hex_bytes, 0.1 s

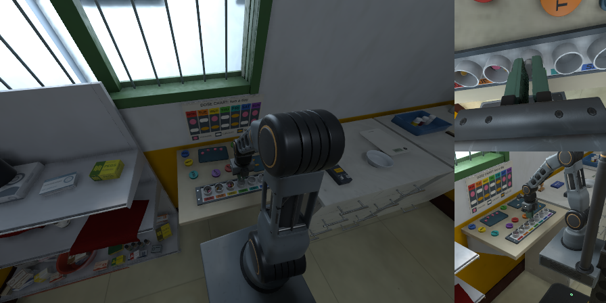R 64 591 410, 1 100 0, 97 -1 25, 9. Base. Camera 649, 0 72 69, 100 0 0

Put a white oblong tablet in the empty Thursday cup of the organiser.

7C27E8850800800800EDD800800800
